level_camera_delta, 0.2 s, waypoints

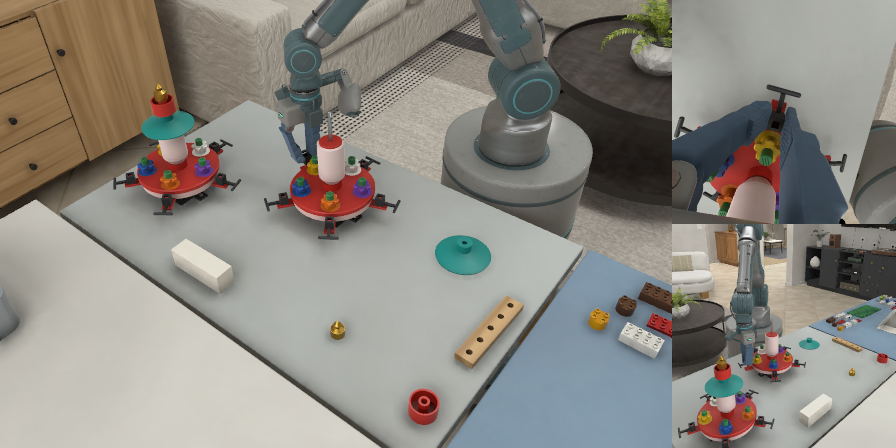R -86 816 1143, 0 100 0, 85 0 52, 17. Base. Camera 1640, -2 67 74, 100 3 0

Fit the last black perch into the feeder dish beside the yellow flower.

R499504500500500500483 B500500500
